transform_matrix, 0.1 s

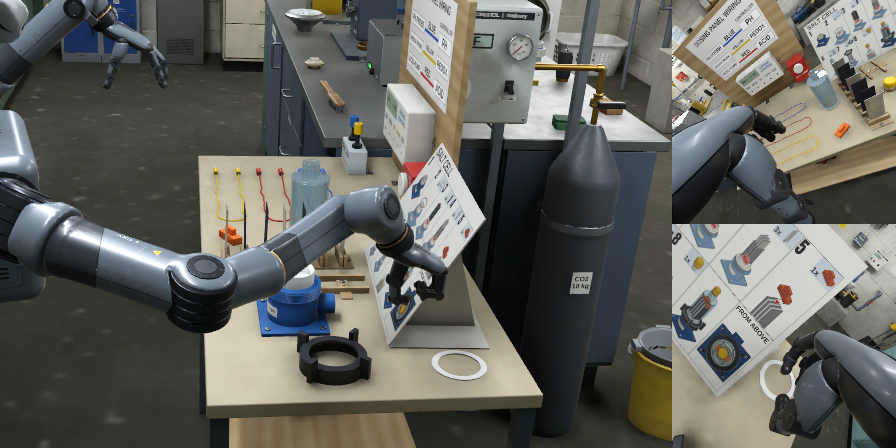R 739 -242 971, -2 -1 -100, 100 -1 -2, 14, tips 17 25 108, 26 67 109, 6 44 75, -13 40 67. L 386 467 1194, 0 0 -100, -100 0 0, 96, tips 17 13 122, 29 -106 123, 6 -107 125, -18 -107 121. Camera 25 -1535 1744, 36 84 -39, 93 -37 6
right matrix: 0.006 1.000 -0.016 0.739 1.000 -0.007 -0.009 -0.242 -0.009 -0.016 -1.000 0.971; gripper: 0.014; thumb: 0.017 0.025 0.108; index: 0.026 0.067 0.109; middle: 0.006 0.044 0.075; ring: -0.013 0.040 0.067
left matrix: 0.000 -1.000 0.001 0.386 -1.000 0.000 0.000 0.467 0.000 -0.001 -1.000 1.194; gripper: 0.096; thumb: 0.017 0.013 0.122; index: 0.029 -0.106 0.123; middle: 0.006 -0.107 0.125; ring: -0.018 -0.107 0.121

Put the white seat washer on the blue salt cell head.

right matrix: 0.008 1.000 -0.007 0.770 1.000 -0.008 -0.012 -0.273 -0.012 -0.007 -1.000 0.928; thumb: 0.017 0.026 0.108; index: 0.025 0.067 0.109
left matrix: -0.001 -1.000 0.000 0.386 -1.000 0.001 0.000 0.468 0.000 0.000 -1.000 1.194
